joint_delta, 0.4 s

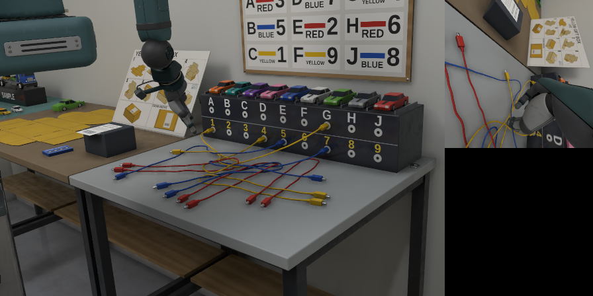R joints -36 57 121 -33 -45, 434 260 97, 34 -28 -90, 31 93 -18, 11, tips 15 28 124, 15 65 125, 6 44 74. Torso joints 809. Base. Camera -28 -909 407, 41 87 -28, 89 -44 -7

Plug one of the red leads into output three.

R408519562404848501t500500500i500499500m500500500 B500500500
